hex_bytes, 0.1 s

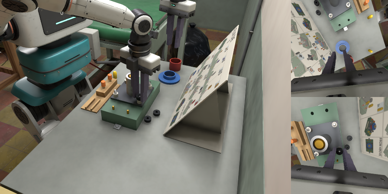R -11 484 639, 0 100 0, 76 0 -65, 25. L 119 389 866, -1 100 0, -75 0 66, 28. Base. Camera 577, 1 61 79, 100 -2 0

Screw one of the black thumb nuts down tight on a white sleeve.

800800800800800800AF2800800800800800800C87800800800
